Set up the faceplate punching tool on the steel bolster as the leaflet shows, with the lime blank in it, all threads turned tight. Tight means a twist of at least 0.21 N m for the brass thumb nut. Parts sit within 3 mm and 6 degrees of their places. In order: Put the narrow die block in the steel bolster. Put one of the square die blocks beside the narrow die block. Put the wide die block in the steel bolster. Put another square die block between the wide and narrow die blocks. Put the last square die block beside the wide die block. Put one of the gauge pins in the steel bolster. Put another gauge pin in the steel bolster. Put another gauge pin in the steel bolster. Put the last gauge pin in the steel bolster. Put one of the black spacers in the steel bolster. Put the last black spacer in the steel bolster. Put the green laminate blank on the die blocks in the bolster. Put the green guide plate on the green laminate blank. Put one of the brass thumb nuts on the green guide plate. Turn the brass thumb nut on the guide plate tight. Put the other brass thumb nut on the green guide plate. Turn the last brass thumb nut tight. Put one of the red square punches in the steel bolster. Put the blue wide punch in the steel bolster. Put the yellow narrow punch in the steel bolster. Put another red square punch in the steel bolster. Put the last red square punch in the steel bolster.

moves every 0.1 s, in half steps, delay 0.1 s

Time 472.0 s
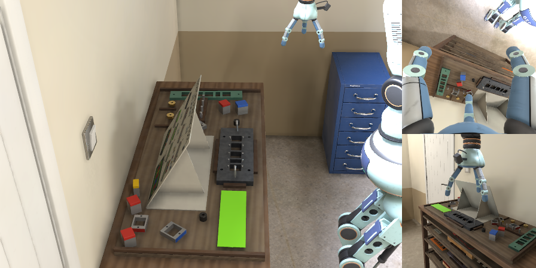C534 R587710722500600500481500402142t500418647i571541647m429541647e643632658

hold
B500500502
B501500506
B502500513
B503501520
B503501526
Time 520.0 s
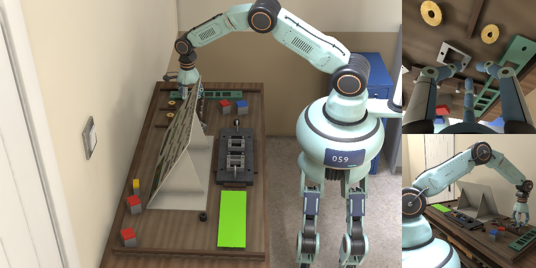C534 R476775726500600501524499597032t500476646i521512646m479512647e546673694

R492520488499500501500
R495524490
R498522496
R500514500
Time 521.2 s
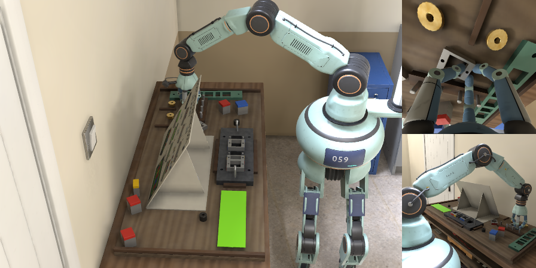C534 R475781724500600500524500597015t500484647i512508647m487508647e545675694

Rt500529480i471481473m528481474
Rt500528481i475482476m524482477
Rt500529481i474481475m525482476
Rt500528482m525481476
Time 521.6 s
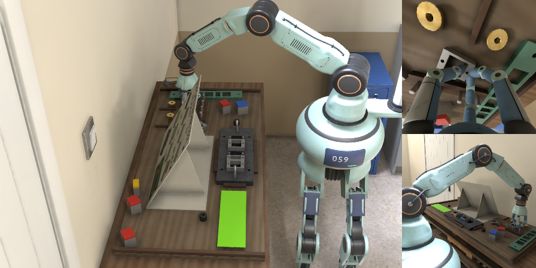C534 R475781724500600500524500597005t500486645i505507642m495507642e544676694

hold
hold
hold
R500498500
R499498499
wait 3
R500480500
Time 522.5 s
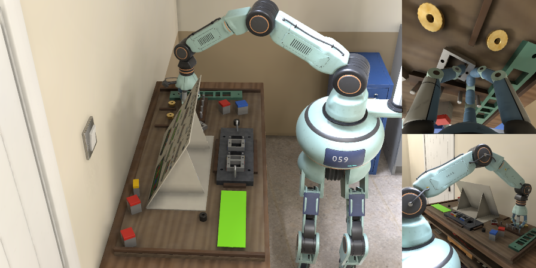C534 R474781724500600500524500597005t500485645i505507642m495507642e544676694

R503458500
R512434492500494500500
R526422483499488499500
R550430470499478499500
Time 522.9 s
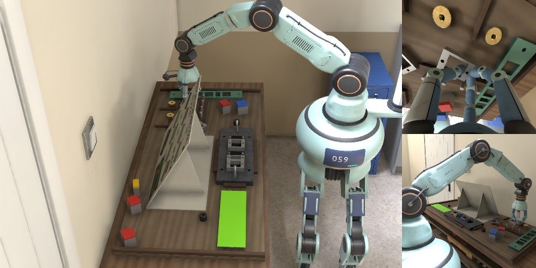C534 R476770722500600500521500598005t500485645i505507642m495507642e547671693

R572448457500468500500
R583466448500462500500
R587478444499462499500
R584484441500460497500
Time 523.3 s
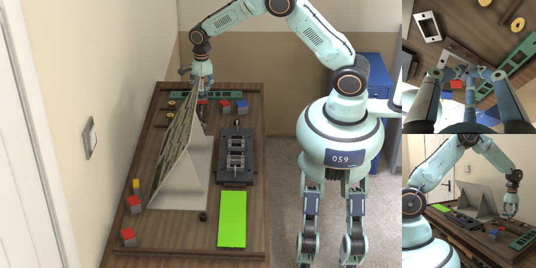C534 R489761714499600500501500600005t500485645i505507642m495507642e559655685

R581488439500456497500
R575490428499452499500
R566492419499450499500
R550496410501448499500
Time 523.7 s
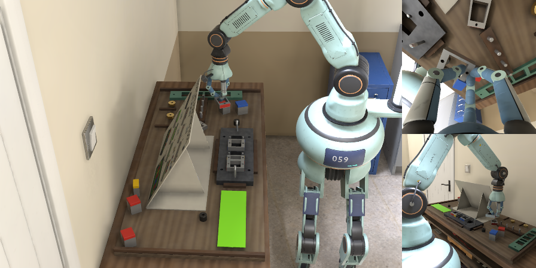C534 R509758698499600500464500593005t500485645i505507642m495507642e573644676

R537502404500448500500
R523506399499446499500
R507506398499448499500
R497508397499448499500
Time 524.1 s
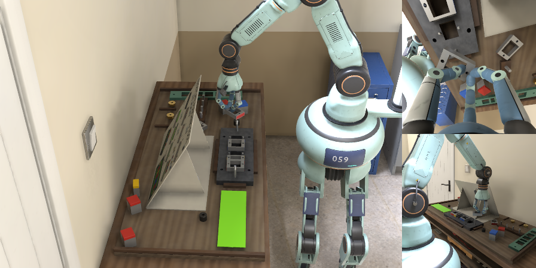C534 R516759677499600501430499572005t500485645i505507642m495507642e581639666

R493510396499448499500
R490512396499450499500
R489512397499450499500
R492512406499452499500
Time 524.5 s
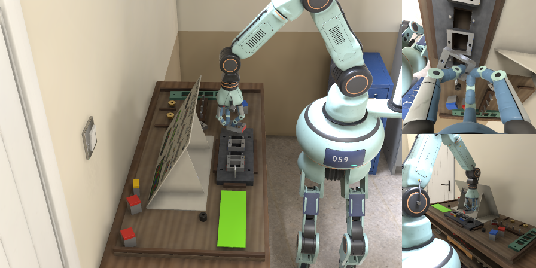C534 R514761654500600501408500540005t500485645i505507642m495507642e580641657

R494512415499458501500
R494522435499468501500
R495530455499478499500
R496532475499488499500
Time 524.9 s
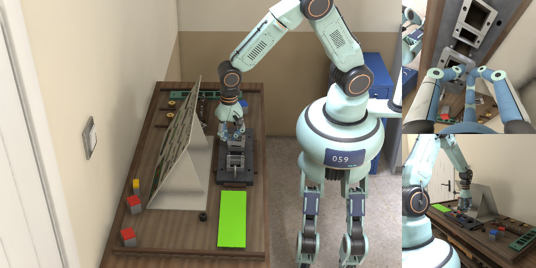C534 R513765638500600501401500512005t500485645i505507642m495507642e577644650

R497526489
R500514497499498501500
hold
hold
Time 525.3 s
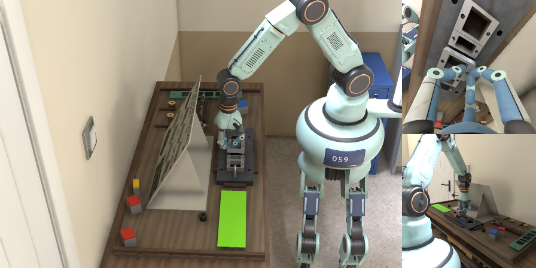C534 R512770635499600500400499508005t500485645i505507642m495507642e574647648

R500508500498502496500
R500518500497502492500
R499520501498500493500
R500520503
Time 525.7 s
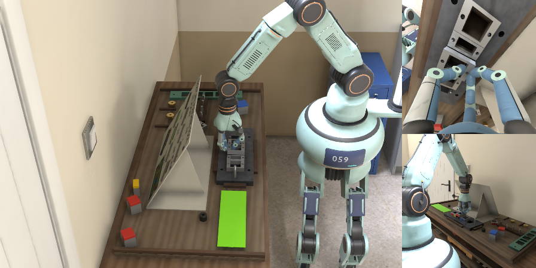C534 R512772635503600499400503508005t500485645i505507642m495507642e572648648

R501518501
R501516499
R500510500
hold
